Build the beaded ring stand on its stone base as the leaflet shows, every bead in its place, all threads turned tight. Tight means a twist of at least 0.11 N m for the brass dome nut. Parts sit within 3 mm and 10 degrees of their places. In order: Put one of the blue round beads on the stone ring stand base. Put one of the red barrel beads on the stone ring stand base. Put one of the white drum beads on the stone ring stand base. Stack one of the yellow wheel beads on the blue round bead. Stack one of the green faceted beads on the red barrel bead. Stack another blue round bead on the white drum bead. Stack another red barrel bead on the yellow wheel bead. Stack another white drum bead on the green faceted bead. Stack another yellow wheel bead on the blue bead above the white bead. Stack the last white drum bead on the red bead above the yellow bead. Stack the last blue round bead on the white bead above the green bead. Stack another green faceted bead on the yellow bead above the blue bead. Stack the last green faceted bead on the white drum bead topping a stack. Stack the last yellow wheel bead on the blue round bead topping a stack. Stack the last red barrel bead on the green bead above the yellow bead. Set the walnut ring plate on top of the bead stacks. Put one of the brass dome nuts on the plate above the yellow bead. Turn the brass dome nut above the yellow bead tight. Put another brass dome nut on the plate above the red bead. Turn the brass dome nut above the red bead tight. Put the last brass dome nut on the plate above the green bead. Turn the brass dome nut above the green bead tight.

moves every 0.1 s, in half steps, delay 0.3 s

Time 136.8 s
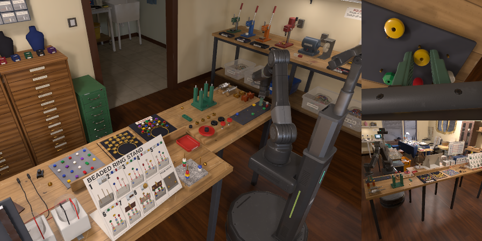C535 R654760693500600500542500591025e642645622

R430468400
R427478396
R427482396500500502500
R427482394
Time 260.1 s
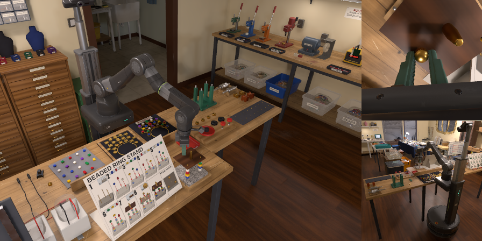C535 R505737520500600500481500402019e449641583

R502500502500616500500
R502500502500616500500
R502500500500616498500
R502500500500614498500
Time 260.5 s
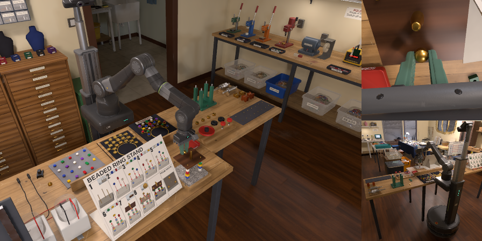C535 R505737520500600500412500453019e449641584

R502500498500614500500
R500500498500616500500
R500500498500616500500
R500500496500616500500
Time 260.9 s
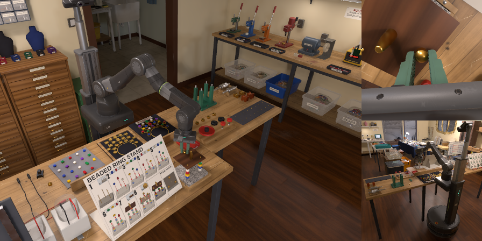C535 R506737520500600500413500549019e450641584

R498500496500616500500
R498500496498616500500
R496500496498614500500
R496500496500606500500
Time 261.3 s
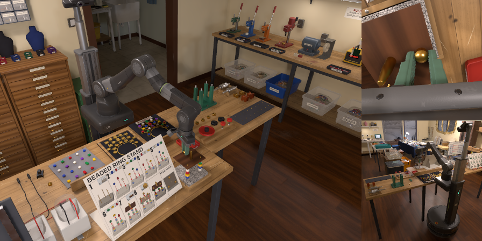C535 R507737520500600500473500596019e450642583

R496500498500566500500
R496500500500522500500
hold
hold
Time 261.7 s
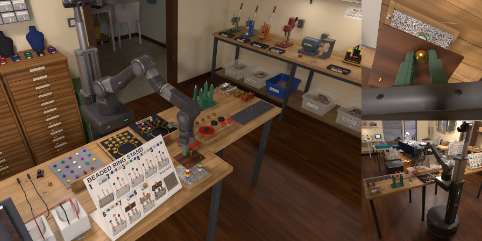C535 R507738519500600500544500590019e450643583

R496500500500500500510
R496500500500500500508
hold
R498500502
R498498504498472500500
R498496504498426500500
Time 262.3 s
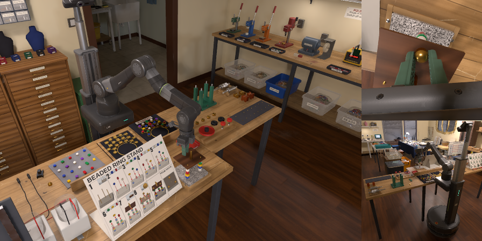C535 R507738519500600500545500589029e450643583

R498494504500394498500
R496496504500386500500
R494496501500386500500
R496496502500384500500
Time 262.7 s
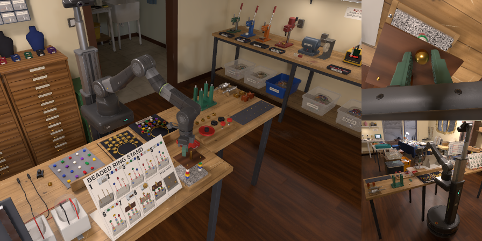C535 R507738519500600500509500600027e450642583

R496498500500384500500
R496498500500384500500
R498498500500384500500
R498498502500384500500
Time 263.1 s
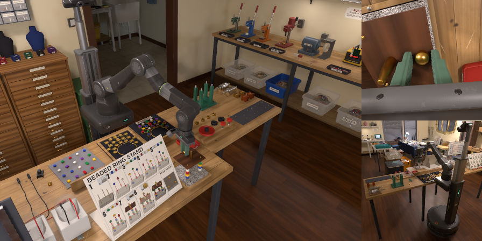C535 R506737519500600500428500569027e449641583

R498500502500386500500
R498500502500386500500
R498498502500384500500
R498498502500384500500
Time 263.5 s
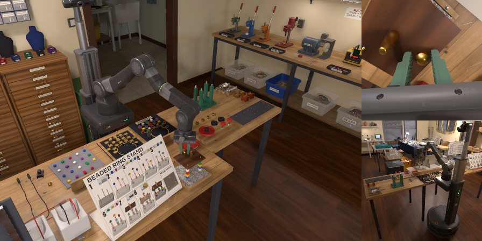C535 R506737519500600500401500487027e449641583

R498498500498384500500
R498498500498384500500
R498498502500384500500
R498498502500386500500
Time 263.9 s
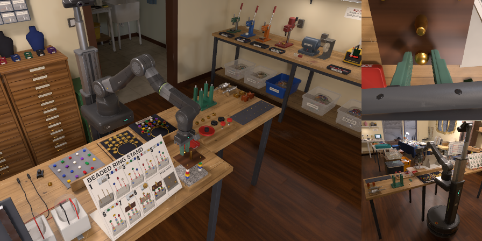C535 R506737519500600500447500415027e449641583

R498498500500386500500
R498498500498384500500
R498500502498384500500
R498498502500384500500
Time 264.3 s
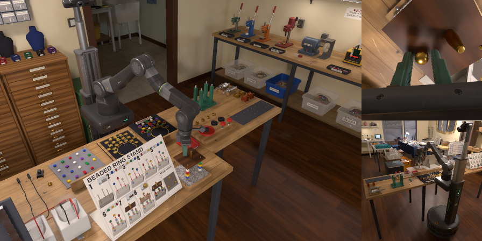C535 R506737519500600500533500406027e449641583

R498498502500384500500
R498498500500386500500
R498498502500386500500
R498498502500384500500
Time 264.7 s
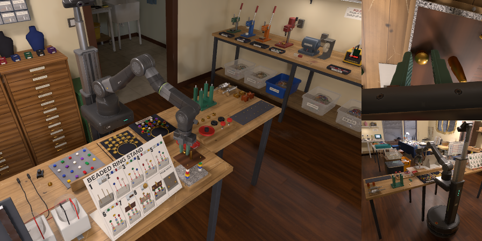C535 R506737519500600500598500478027e449641583

R500498500498410500486
R500498500500458498500
R498498502
R496498502500500500500
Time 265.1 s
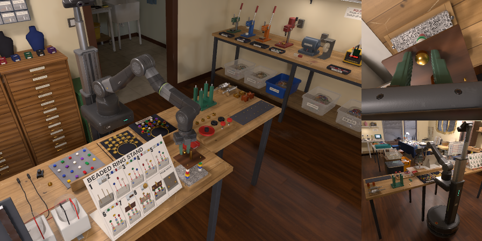C535 R506737519500600500583500555027e450641583

hold
hold
R498498500500528500500
R498498500500574500500
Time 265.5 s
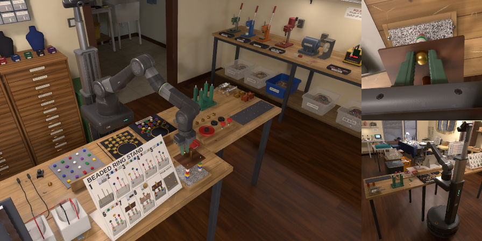C535 R506737519500600500581500559020e449641583

R498498500500604500500
R498498502500614500500
R498498502500616500500
R498498502500616500500
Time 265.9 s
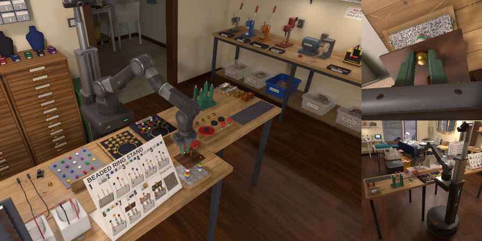C535 R506737519500600500597500525020e449641583

R498498500500614500500
R498498500500614500500
R498498500500616500500
R498498500500616500500
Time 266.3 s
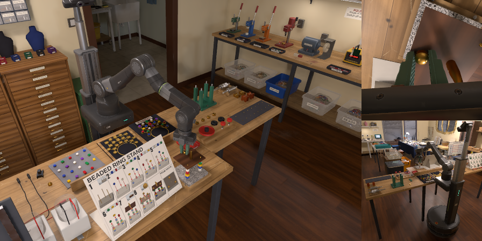C535 R506737519500600500573500432020e449641583

R498498500500616500500
R500498500500616500500
R500498500500614500500
R498498500500614498500
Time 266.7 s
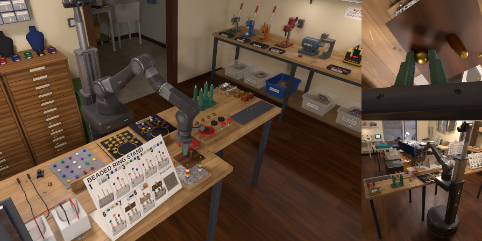C535 R506737519500600500504500400020e449641583

R498498500500616498500
R498498500500616500500
R498498500500614500500
R498498500500614498500
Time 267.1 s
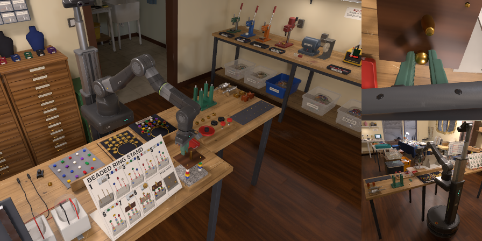C535 R506737519500600500418500443020e450641583

R498498500500616498500
R498498500500616500500
R498498500500616500500
R498498500500616500500
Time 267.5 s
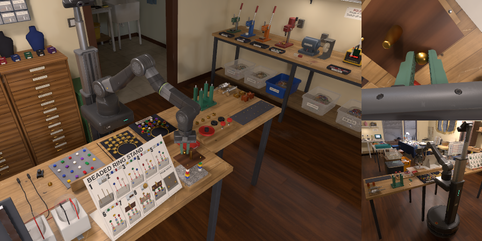C535 R506737519500600500401500516020e450641583

R498498500500614500500
R498498500500614500500
R498498500500616500500
R498498500500616500500
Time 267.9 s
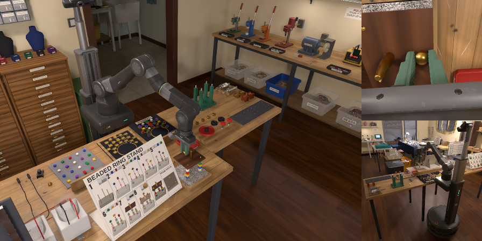C535 R506737519500600500451500587020e450641583

R498498500500590500510
R498496500500544500508
R498496500500512500500
hold
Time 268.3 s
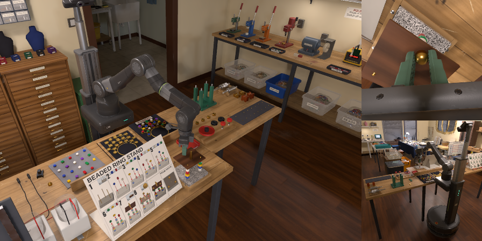C535 R506737519500600500540500592020e450641583

hold
R498498502500500500500
hold
R498500502
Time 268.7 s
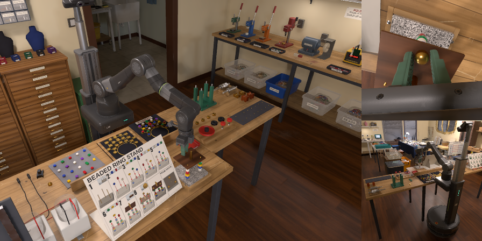C535 R506737519500600500545500589028e449641583

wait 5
R498498502
hold
hold
R500498502500450500500
R500498502500400500500
R498498502498386500500
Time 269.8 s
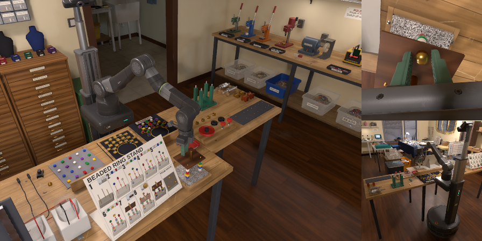C535 R506737519500600500545500589028e450641583

R498498502500386500500
R498498502500384500500
R498500500500384500500
R498498500500384500500
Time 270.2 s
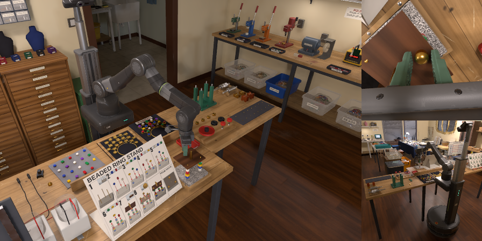C535 R506737520500600500465500594028e450641583

R498498502500384500500
R498498502500386500500
R498498502500386500500
R498498500500384500500
